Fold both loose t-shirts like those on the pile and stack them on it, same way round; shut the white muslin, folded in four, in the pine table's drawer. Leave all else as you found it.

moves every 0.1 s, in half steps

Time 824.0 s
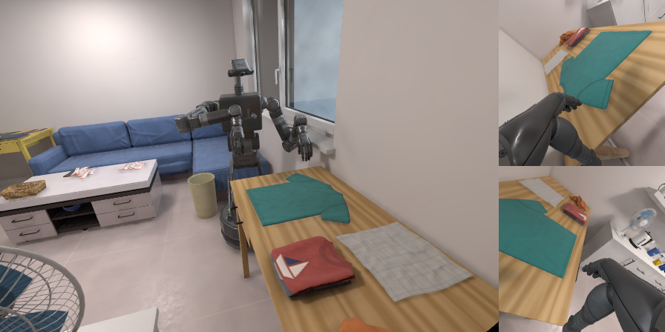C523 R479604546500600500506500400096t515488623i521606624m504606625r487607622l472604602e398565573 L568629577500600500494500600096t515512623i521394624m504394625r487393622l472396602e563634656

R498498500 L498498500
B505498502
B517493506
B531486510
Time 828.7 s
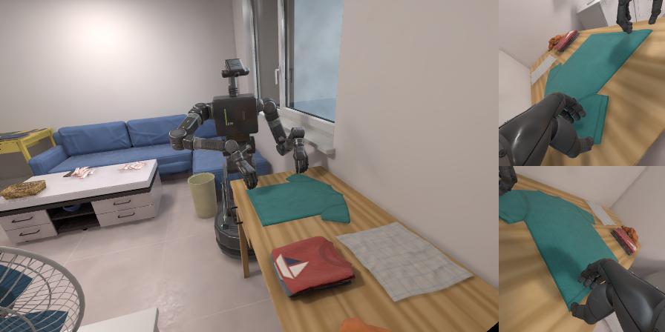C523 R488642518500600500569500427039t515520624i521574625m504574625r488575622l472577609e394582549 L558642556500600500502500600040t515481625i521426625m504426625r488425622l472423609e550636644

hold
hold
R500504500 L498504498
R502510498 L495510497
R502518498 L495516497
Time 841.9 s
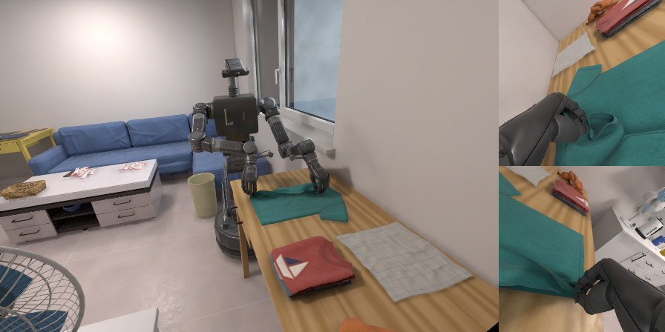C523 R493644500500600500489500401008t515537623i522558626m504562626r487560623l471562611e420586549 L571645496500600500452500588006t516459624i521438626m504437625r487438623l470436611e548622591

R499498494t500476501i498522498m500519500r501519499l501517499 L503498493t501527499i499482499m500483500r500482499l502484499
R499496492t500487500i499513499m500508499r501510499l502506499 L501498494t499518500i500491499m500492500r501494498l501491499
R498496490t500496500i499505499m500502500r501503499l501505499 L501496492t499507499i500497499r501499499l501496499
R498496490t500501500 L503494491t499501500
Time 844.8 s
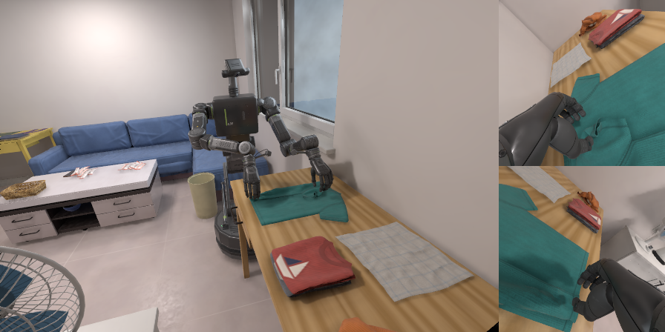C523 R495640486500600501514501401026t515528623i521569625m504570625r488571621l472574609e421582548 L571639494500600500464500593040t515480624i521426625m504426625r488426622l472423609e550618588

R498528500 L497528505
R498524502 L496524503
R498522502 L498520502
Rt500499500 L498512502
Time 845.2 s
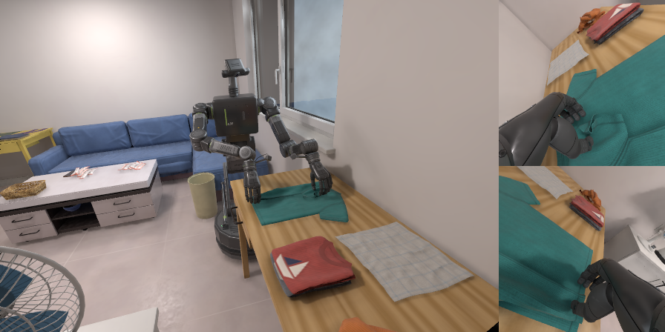C523 R495646486500600500515500401032t515523624i521571625m504571625r488571621l472574609e422585549 L571644494500600500464500593040t515480624i521426625m504426625r488426622l472423609e550620590

R498502500
hold
L498496500
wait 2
Rt500505500i500495500m500496500r500496500l500495500 L501498494
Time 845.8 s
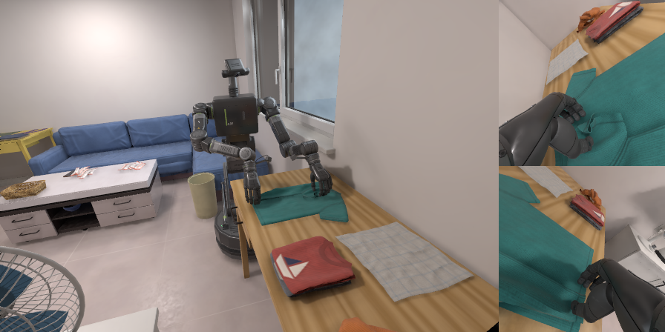C523 R495646486500600500515500401033t515523624i521571625m504571625r488571621l472574609e422585549 L571645494500600500464500593040t515480624i521426625m504426625r488426622l472423609e550620590

L504498485
Ri500495500m500496500r500496500l500495500 L507498479
Rt500504500i500495500m500496500r500496500l500495500 L508498476
Rt500504500i500495500m500496500r500496500l500495500 L510498474
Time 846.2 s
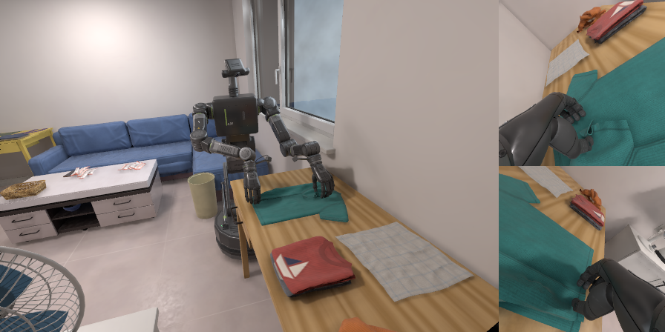C523 R495646486500600500515500401023t515528624i521565625m504567625r488566621l472568609e422585549 L573645490500600500464500593040t515480624i521426625m504426625r488426622l472423609e550617587

Rt500504500i500495500m500496500r500496500l500495500 L511496470
Rt500504500i500495500m500496500r500496500l500495500 L513496468
Rt500504500i500495500m500496500r500496500l500495500 L515496465
Rt500504500i500495500m500496500r500496500l500495500 L516496463
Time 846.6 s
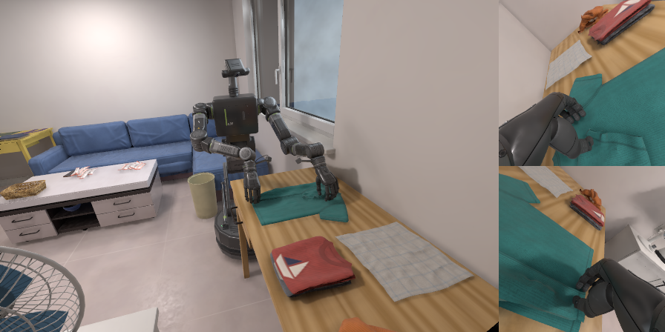C523 R495646486500600500515500401012t515533624i521559626m504561625r488561621l472561609e422585549 L576646483500600501464499593040t515480624i521426625m504426625r488426622l472423609e551611581

Rt500504500i500494500m500496500r500496500l500495500 L515496465
Rt499504500i500494500m500495500r500496500l501495500 L510494472
Rt499504500i500494500m500495500r500496500l501495500 L505492481
Rt500504500i500494499m500495500r500495500l500495500 L502482488
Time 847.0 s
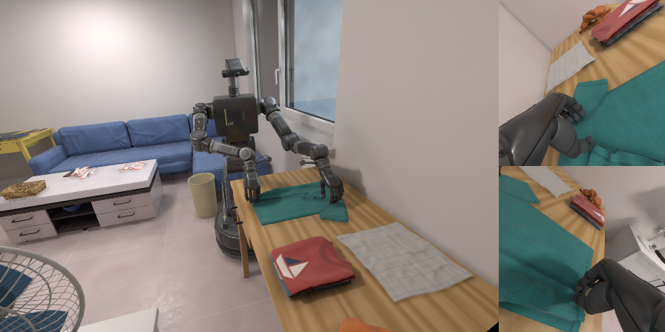C523 R495646486500600500515500401002t515537624i521552626m504556625r488556621l473555609e422585549 L578645477500600501464499593040t515480624i521426625m504426625r488426622l472423609e551603575

Rt500505500i500494498m500495500r500495500l500495500 L503474491500504500500
Rt500506500m500495500r500495500l500495500 L501466494500506500500
Rt500507500i500496499m500495500r500495500 L501462496
Rt501509499m500495500r500495500 L498464498500504498500
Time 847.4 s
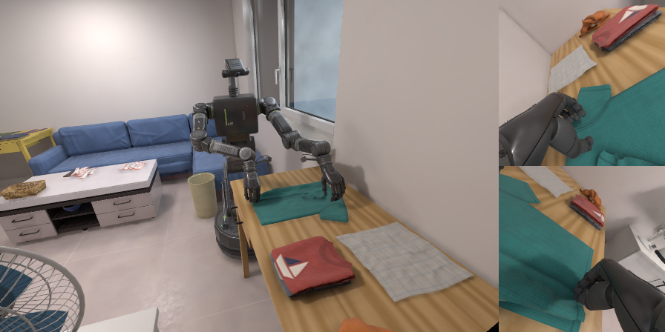C523 R495646486500600500515500401000t514539626i521548625m504551626r488551622l472550609e422585549 L579640475500600500466499594040t515480624i521426625m504426625r488426622l472423609e552600573

Rt501509498m500498499 L498468500500504500500
Rt502521492i499491497m500494497 L498480502498504500500
Rt504533486i498484493m501489495
Rt505536483i497481491m501488494
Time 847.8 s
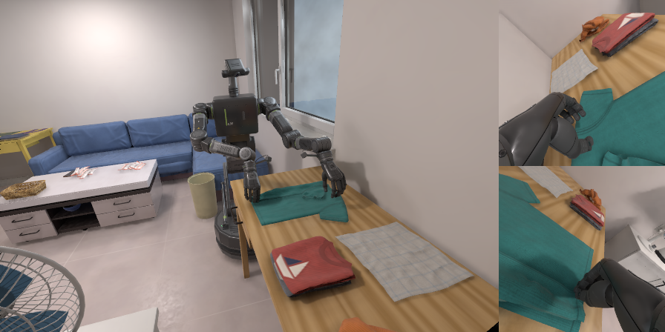C523 R495646486500600500515500401000t514544625i522550625m503551626r488547622l472549609e422585549 L579636474500600500469500595040t515480624i521426625m504426625r488426622l472423609e552599573

Rt505533484
Rt506533484m502488494
hold
hold
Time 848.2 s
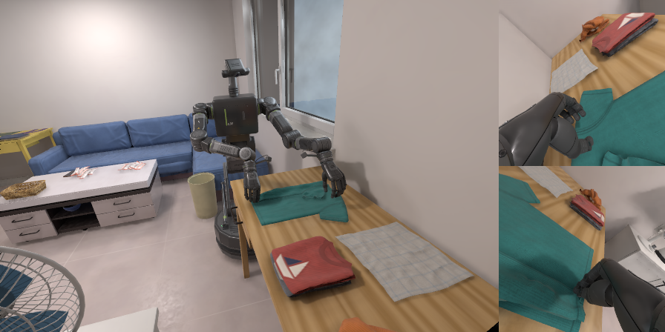C523 R495646486500600500515500401000t513548624i522548625m503550627r488547621l472549609e422585549 L579636474500600500469500595040t515480624i521426625m504426625r488426622l472423609e552599573

Rm502487493
hold
R496490503
R494482503m504488493
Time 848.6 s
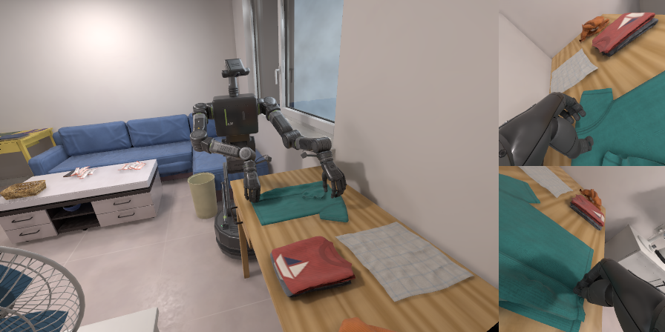C523 R495646486500600500515500401000t512550623i522548625m501550627r488547621l472549609e422585549 L579636474500600500469500595040t515480624i521426625m504426625r488426622l472423609e552599573

R495472505
R493468507
R494466511
R492466513
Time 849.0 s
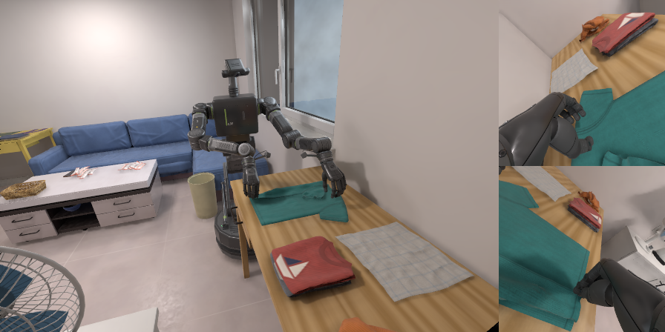C523 R494640487500600500515500401000t512550623i522548625m501550627r488547621l472549609e419582548 L579636474500600500469500595040t515480624i521426625m504426625r488426622l472423609e552599573

R492466515
R491466520
R490468524
R490470526
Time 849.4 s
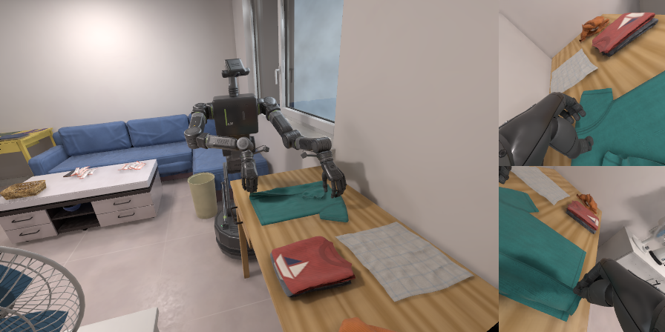C523 R493634491500600500515500401000t512550623i522548625m501550627r488547621l472549609e416580547 L579636474500600500469500595040t515480624i521426625m504426625r488426622l472423609e552599573

R490474528
R490478528
R490482528e484504501
R492484526
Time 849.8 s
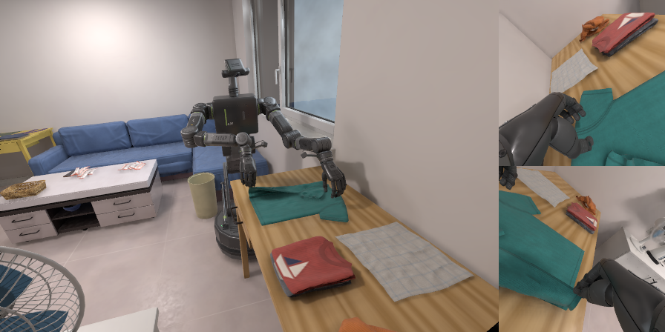C523 R491630496500600499515499401000t512550623i522548625m501550627r488547621l472549609e412579546 L579636474500600500469500595040t515480624i521426625m504426625r488426622l472423609e552599573

R493490517502500500500
R497494509
hold
hold
hold
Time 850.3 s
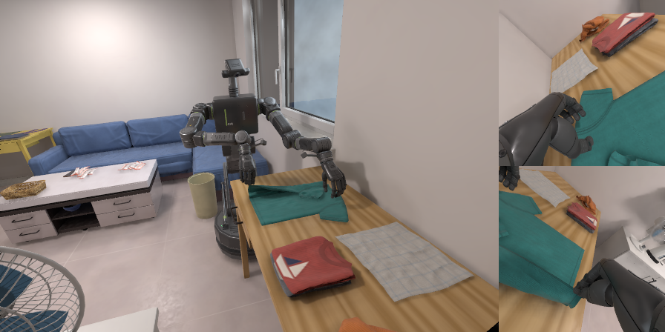C523 R491629498500600500515500401000t512550623i522548625m501550627r488547621l472549609e411579546 L579636474500600500469500595040t515480624i521426625m504426625r488426622l472423609e552599573

hold
hold
R494498513
R492498524
R489498534
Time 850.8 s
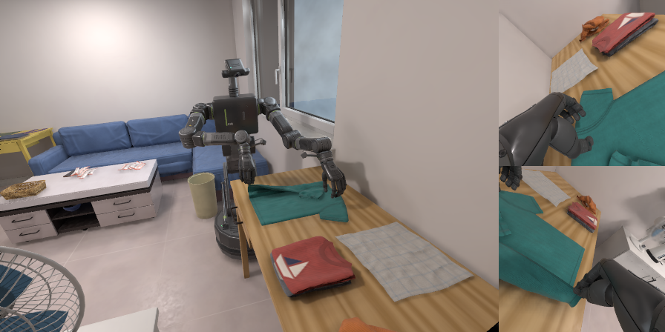C523 R490629501500600500515500401000t512550623i522547625m501550627r488547621l472549609e409579546 L579636474500600500469500595040t515480624i521426625m504426625r488426622l472423609e552599573

R488500538
R489502542
R489506542
R488508540
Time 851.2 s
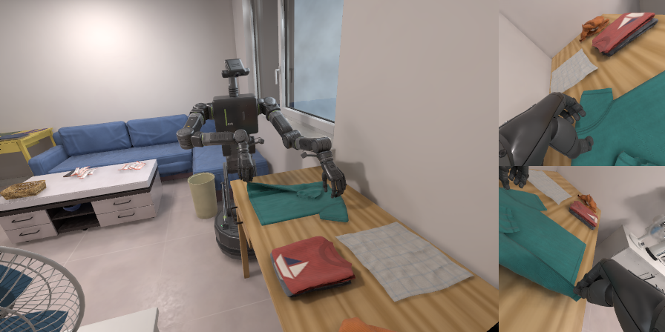C523 R488630509500600500515500401000t512551623i522547625m502548626r488547621l472549609e406580547 L579636474500600500469500595040t515480624i521426625m504426625r488426622l472423609e552599573

R490512536
R491514532t506527486m503491495
R492514528
R495508517
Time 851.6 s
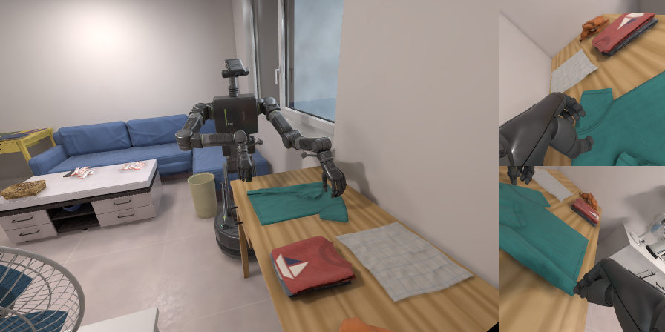C523 R487633515500600500515500401000t514551623i523548625m505548626r488547621l472549609e404582548 L579636474500600500469500595040t515480624i521426625m504426625r488426622l472423609e552599573

Rt501492501i498503500m500502499r500504500l500504500
Rm499502499
hold
Rt503505497i499495498m500497498
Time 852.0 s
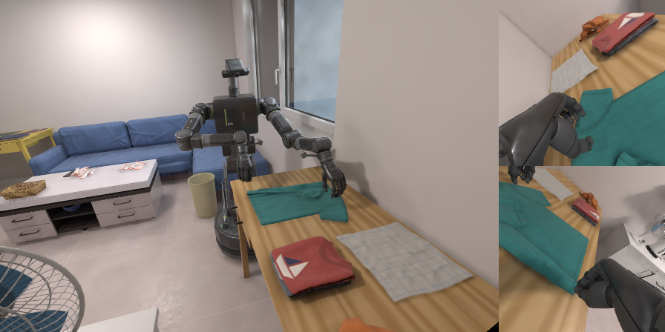C523 R487633515500600500515500401000t513550622i521549625m504550625r488551621l472553609e403583548 L579636474500600500469500595040t515480624i521426625m504426625r488426622l472423609e552599573

Rt502507496
Rt501499500i501499501m499500500
Rt500495500i501502501m499501500
Ri501502501
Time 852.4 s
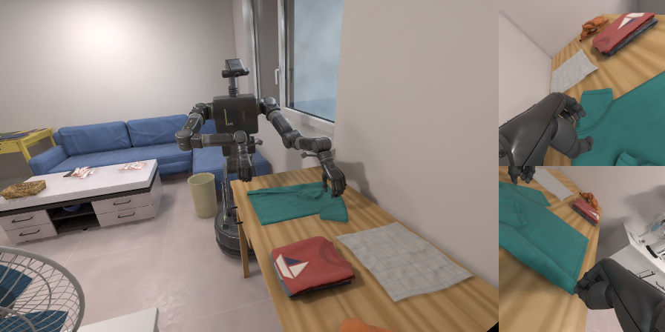C523 R487633515500600500515500401000t513549621i522549625m503549625r488551621l472553609e403583548 L579636474500600500469500595040t515480624i521426625m504426625r488426622l472423609e552599573

Ri501502501m500501501
Rt499496500
R499496496
R502492488i501503501m499502501
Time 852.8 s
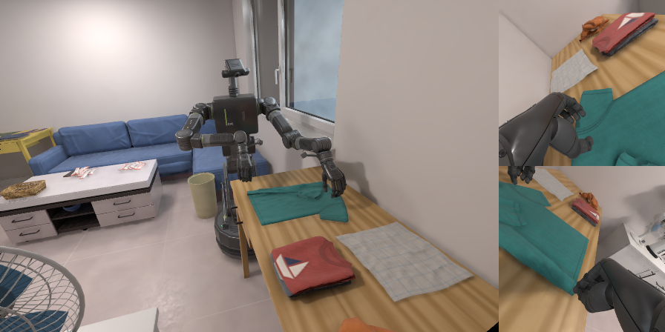C523 R487633515500600500515500401000t513548620i523548625m503549625r488551621l472553609e403583548 L579636474500600500469500595040t515480624i521426625m504426625r488426622l472423609e552599573

R503490479t499496500
R504490473t498496500i502504501
R505492469
R507492466
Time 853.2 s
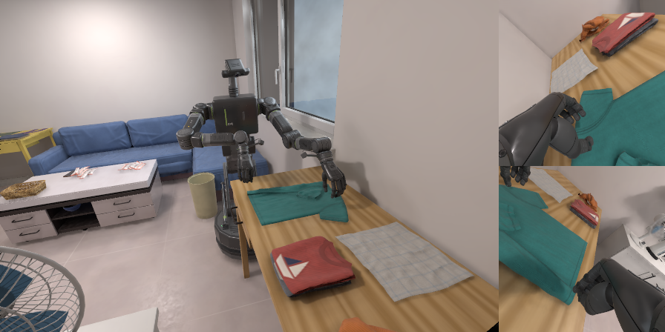C523 R488631509500600500515501401000t512546620i524548625m502550625r488551622l472553609e405581547 L579636474500600500469500595040t515480624i521426625m504426625r488426622l472423609e552599573

R506496465m500502501
R508498462
R508504462
R508510462t500499501
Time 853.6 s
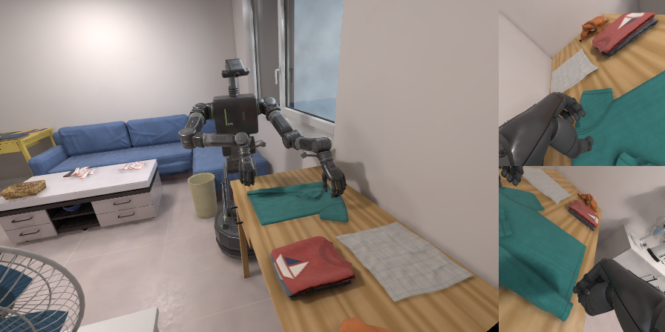C523 R490632501500600501515501401000t511545620i524548625m502551626r488551622l472553609e409580547 L579636474500600500469500595040t515480624i521426625m504426625r488426622l472423609e552599573

R506516463i501504501
R506522465m500499500
R507524468
R505524471
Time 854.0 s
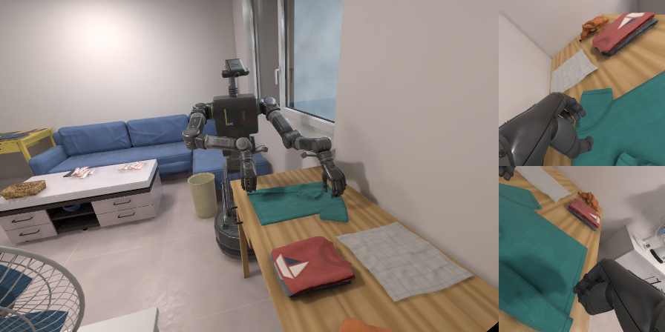C523 R492637493500600501515501401000t511545620i523548625m502551627r488551622l472553609e414581547 L579636474500600500469500595040t515480624i521426625m504426625r488426622l472423609e552599573

R504522475
R503522479t501500500i501503501m501499499
R503522483
R504520487t501500501i500503501
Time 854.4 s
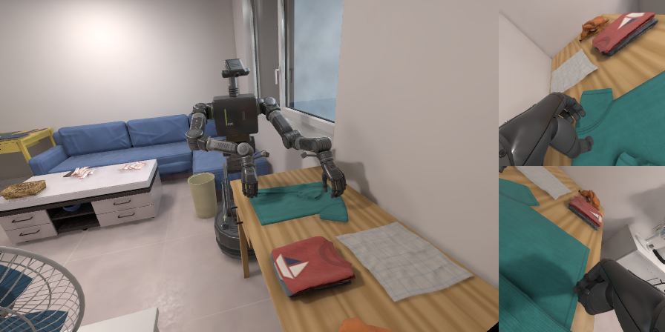C523 R493642489500600501515501401000t512545620i524549625m503551626r488551622l472553609e417583547 L579636474500600500469500595040t515480624i521426625m504426625r488426622l472423609e552599573

R501514492
hold
Rm500498499
hold
R498498502
R499496504t500499500i501502500
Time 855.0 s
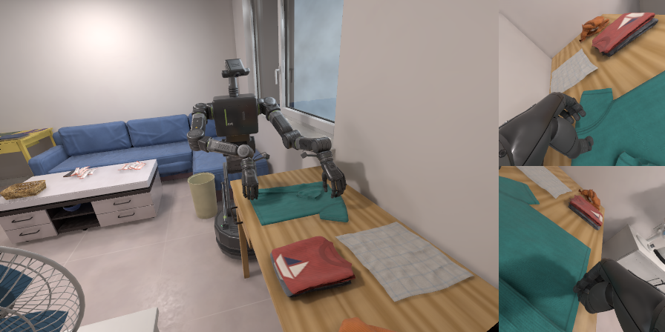C523 R493644488500600500515500401000t512546621i523550626m502551626r488551622l472553609e419584548 L579636474500600500469500595040t515480624i521426625m504426625r488426622l472423609e552599573

R496488515t500492502i501506502m500504500r499506501l499506501e492506501
R492478528t500480502i501517503m500516500r500514501l498512501
R488476540t500472502i502525503m500521500r500519501l499522500
R485478547i500522501m501519500r500520500l501518499
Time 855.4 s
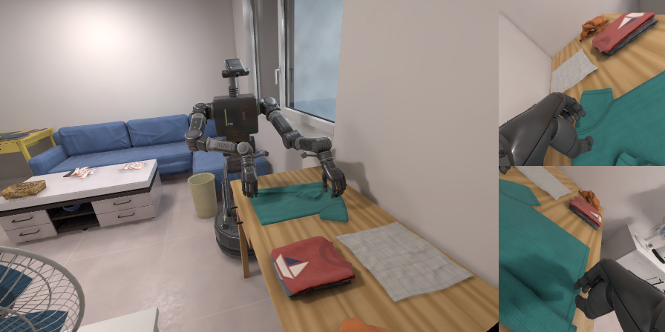C523 R492640493500600500515500401018t512529623i524561628m502564626r487563623l471565610e415584548 L579636474500600500469500595040t515480624i521426625m504426625r488426622l472423609e552599573

R486484553500504500500t501488500i500516498r500512499
R487488555500506500500i498507498r500506499l502505499
R490492550500506500500i498505498m501502499
R493494542500506500500t501500501i498501499l500502500
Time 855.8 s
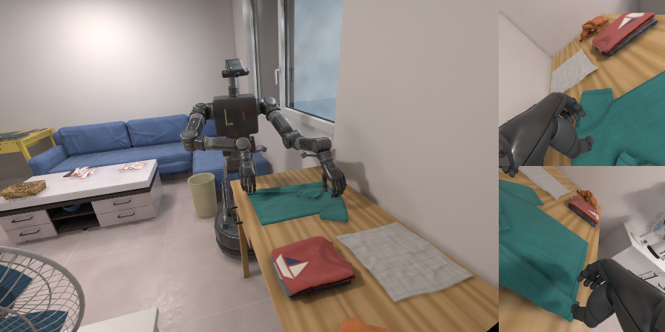C523 R490638503500600499512499401043t513517623i523576627m503575626r487575622l473577609e410584548 L579636474500600500469500595040t515480624i521426625m504426625r488426622l472423609e552599573

R494498525
Rt501501501
hold
Rt502501500i499499499
hold
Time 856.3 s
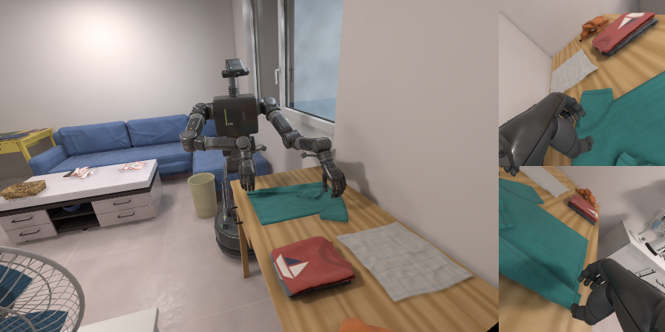C523 R490638506500600500510500400042t514518624i521575625m504576625r487575622l472578609e409584548 L579636474500600500469500595040t515480624i521426625m504426625r488426622l472423609e552599573

Rt501499501i499501500m500499500
Rt500493502i499509502m500491497r500495498l500498500
Rt500482501i497520501m501475479r501480487l503484497
Rt500475499i495526498m502469459r502465464l506465481
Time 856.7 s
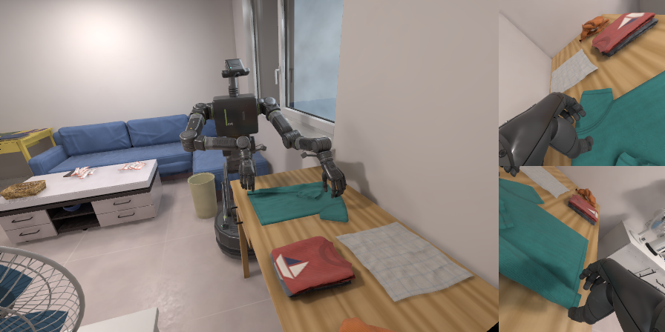C523 R490638506500600500510500400051t515507626i519589627m505557613r488562614l474568608e409584548 L579636474500600500469500595040t515480624i521426625m504426625r488426622l472423609e552599573

Rt500477497m502478458r503470455l506465463
Rt500485497i497512497m501492474r502485463l506479458
Rm501500488l502496472
Rm500501494r500500494l501499487
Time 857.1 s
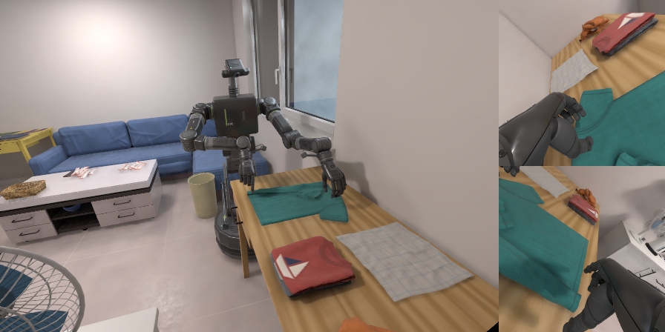C523 R490638506500600500510500400071t515488623i515605624m506543577r490539571l479539564e409584548 L579636474500600500469500595040t515480624i521426625m504426625r488426622l472423609e552599573

Rr500501495l500500494
Rm500500498r500500498l500500498
Rr500500498l500500498
Rr500500499l500500499
Rt500512502i500489502r500501498
Rt500518502i500483502l500500499
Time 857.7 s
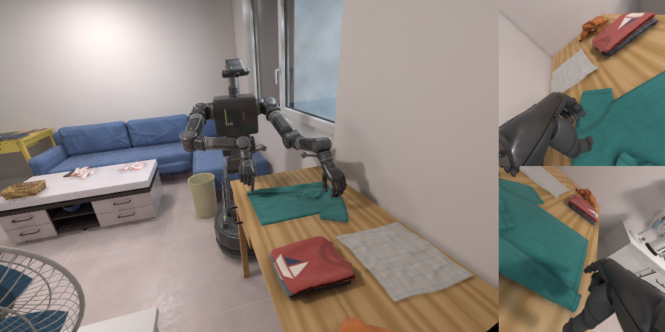C523 R490638506500600500510500400069t515490623i515604624m506544574r490539567l479539560e409584548 L579636474500600500469500595040t515480624i521426625m504426625r488426622l472423609e552599573

Rt500517501i500484501
Rt500512500i500488500
Rt500512500i500489500
Rt500514500i500488500
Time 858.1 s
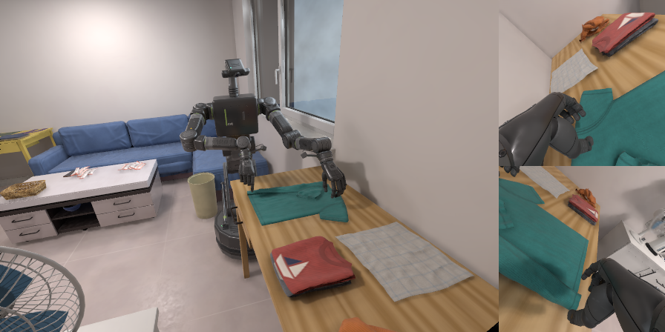C523 R490638506500600500510500400040t515509624i515584625m506544574r490540566l479539560e409584548 L579636474500600500469500595040t515480624i521426625m504426625r488426622l472423609e552599573

Rt500507500i500492500
Rt501508499i501493499m500500499r500500499l500500499
Rt500499500i500498500m500499500r499500500l500500499
Rt500502500i500497500m500500501l501500500
Rt500503500i500496500m500500501l501500500
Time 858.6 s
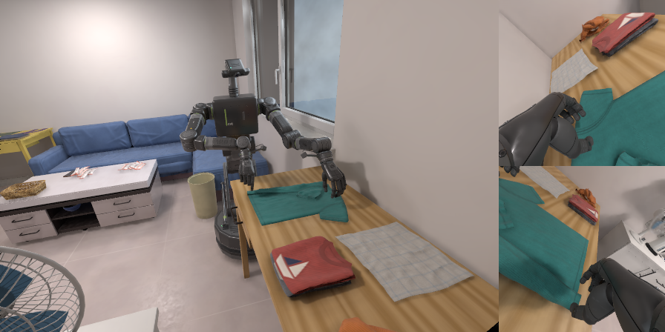C523 R490638506500600500510500400026t515518624i515575625m506543574r490540566l479539559e409584548 L579636474500600500469500595040t515480624i521426625m504426625r488426622l472423609e552599573

Rt501515497i501484497m500500497r500501498l500500498
Rt500501500i500499500m500500499r501500500l500500501
Ri499504501l500500501
Rm500500502r500500501
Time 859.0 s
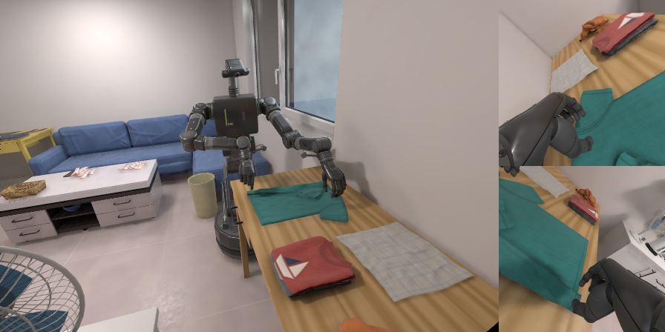C523 R490638506500600500510500400018t515524624i516570625m506543573r490540566l479539560e409584548 L579636474500600500469500595040t515480624i521426625m504426625r488426622l472423609e552599573

hold
hold
R498504500
R498512498
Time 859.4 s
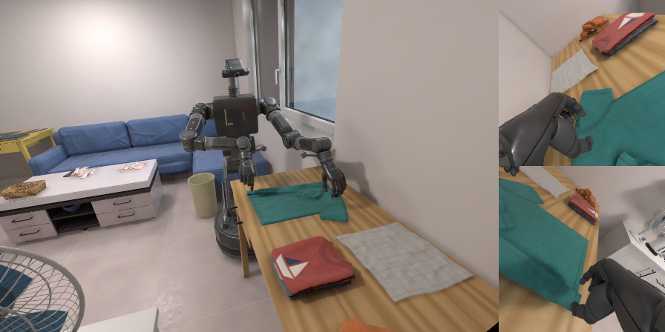C523 R490639506500600500510500400023t515521624i515573626m506543574r490540566l479539560e409584548 L579636474500600500469500595040t515480624i521426625m504426625r488426622l472423609e552599573

R497520496
R495522497
R495524497
R495524497
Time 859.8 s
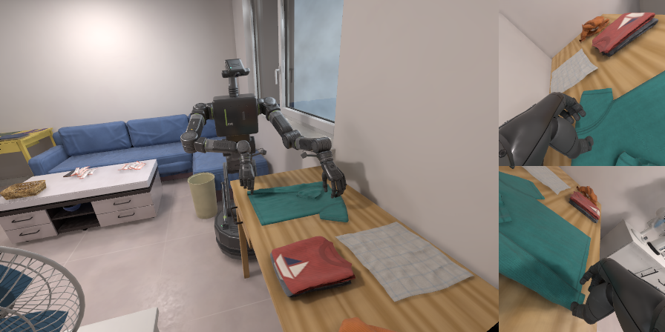C523 R489644505500600500510500400023t515521624i515573626m506543574r490540566l479539560e409586549 L579636474500600500469500595040t515480624i521426625m504426625r488426622l472423609e552599573

R497520496
R498516498
hold
hold
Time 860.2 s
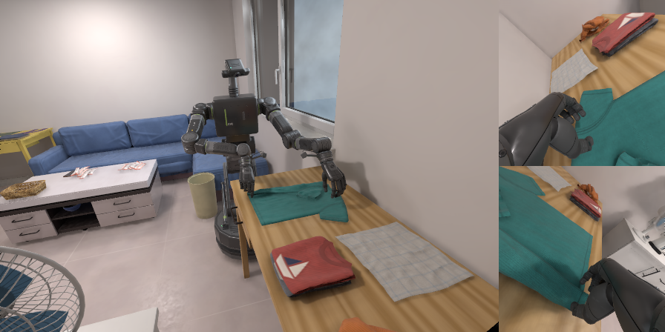C523 R489647504500600500510500400023t515521624i515573626m506543574r490540566l479539560e410588549 L579636474500600500469500595040t515480624i521426625m504426625r488426622l472423609e552599573

R498498500
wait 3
R499498504t500506500i500494500
hold
R497498505i500493499
Rt500504500i500493499
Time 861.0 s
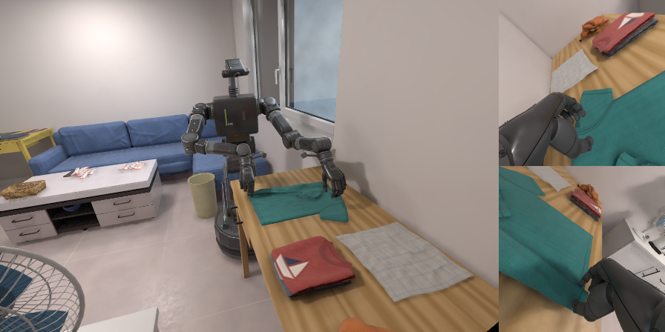C523 R489647505500600500510500400015t515526624i515568626m506543574r490540566l479539560e410588549 L579636474500600500469500595040t515480624i521426625m504426625r488426622l472423609e552599573

R497498505t500504500i500494500
hold
R499496504t500504500i501496500
R499496504t500504500i501494500
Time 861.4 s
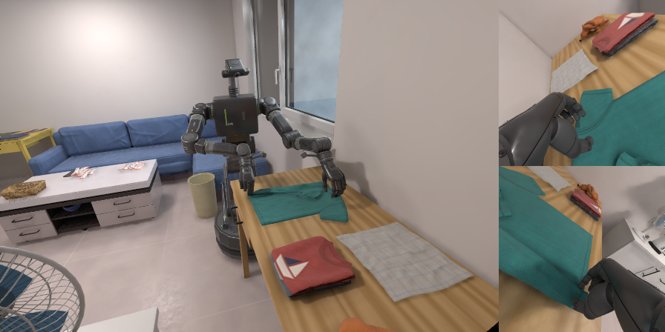C523 R489647505500600500510500400008t515530624i515562626m506543574r490540566l479539560e409588549 L579636474500600500469500595040t515480624i521426625m504426625r488426622l472423609e552599573

R499498504t500504500
R497498505t500504500i500495500
R497498505t500504500i501494500
Rt500504500
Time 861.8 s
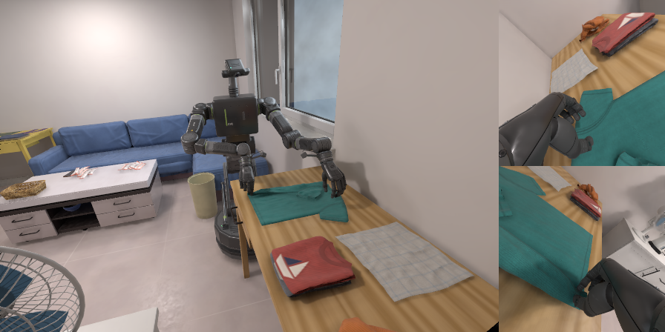C523 R489647506500600500510500400000t515534624i516556626m506543574r490540566l479539560e409588549 L579636474500600500469500595040t515480624i521426625m504426625r488426622l472423609e552599573

R499498504t500505500i501494499
Rt500505500i501494498
R499498504t499505500
Rt499506500
